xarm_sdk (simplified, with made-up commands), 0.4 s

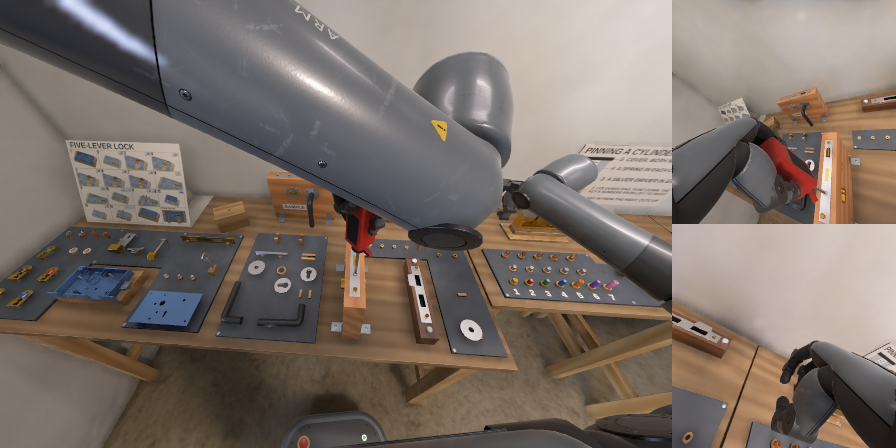R 587 -524 164, 0 0 -100, 92 -39 0, 8, tips 18 29 108, 25 63 109, 6 44 75, -13 40 66. L 399 -69 351, 0 0 -100, -84 -54 0, 35, tips 18 -20 123, 26 -72 125, 6 -72 125, -14 -43 56. Base. Camera 130 -6 613, 70 -5 -71, -7 -100 0
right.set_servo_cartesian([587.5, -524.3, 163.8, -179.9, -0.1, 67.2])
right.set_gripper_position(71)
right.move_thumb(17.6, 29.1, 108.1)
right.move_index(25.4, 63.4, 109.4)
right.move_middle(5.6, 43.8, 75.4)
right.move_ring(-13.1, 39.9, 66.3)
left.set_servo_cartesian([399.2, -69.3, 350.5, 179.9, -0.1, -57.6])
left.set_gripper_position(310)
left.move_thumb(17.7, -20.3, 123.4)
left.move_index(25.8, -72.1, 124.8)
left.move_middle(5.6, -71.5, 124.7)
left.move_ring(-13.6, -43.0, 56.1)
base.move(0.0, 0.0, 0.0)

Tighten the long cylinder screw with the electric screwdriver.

right.set_servo_cartesian([588.0, -524.5, 163.3, -179.9, -0.1, 67.2])
right.set_gripper_position(74)
right.move_thumb(17.7, 29.2, 108.1)
right.move_index(25.5, 63.5, 109.4)
right.move_middle(5.6, 43.7, 75.6)
right.move_ring(-13.3, 40.0, 65.7)
left.set_servo_cartesian([398.9, -68.9, 344.2, 179.5, 0.2, -58.1])
left.set_gripper_position(177)
left.move_thumb(24.1, -67.5, 102.3)
left.move_index(23.9, -46.9, 116.4)
left.move_middle(5.6, -48.9, 115.8)
left.move_ring(-13.5, -43.0, 56.0)
